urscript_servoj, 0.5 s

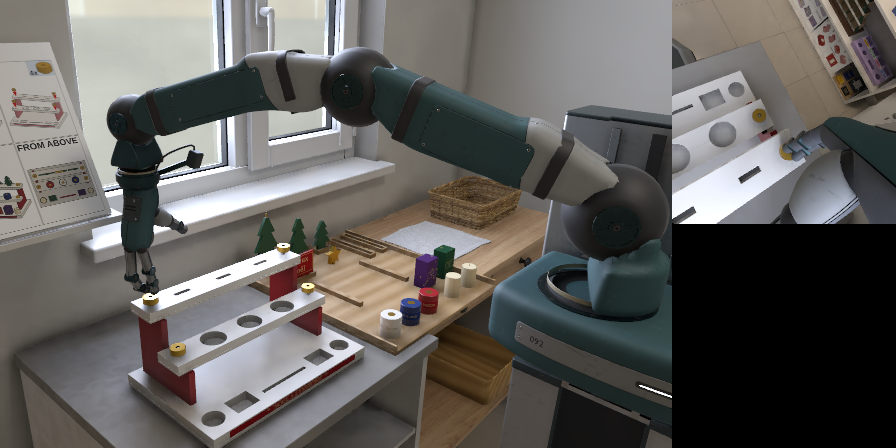R joints 67 63 45 72 -88, 284 -615 1034, -56 -21 -80, 75 28 -60, 96, tips 15 -12 123, 24 106 124, 6 107 125. Torso joints 740. Base. Camera 763 197 1439, -70 -63 -35, -68 73 3
servoj([1.1710, 1.1004, 0.7862, 1.2483, -1.5278])
rq_move(0)
set_thumb([0.015, -0.012, 0.123])
set_index([0.024, 0.106, 0.124])
set_middle([0.006, 0.107, 0.125])
set_torso([0.740])
set_base([0.000, 0.000, 0.0000])

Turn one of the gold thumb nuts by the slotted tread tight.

servoj([1.1585, 1.1460, 0.7382, 1.2554, -2.0081])
set_thumb([0.015, -0.012, 0.124])
set_index([0.024, 0.105, 0.125])
set_base([0.000, 0.000, 0.0002])
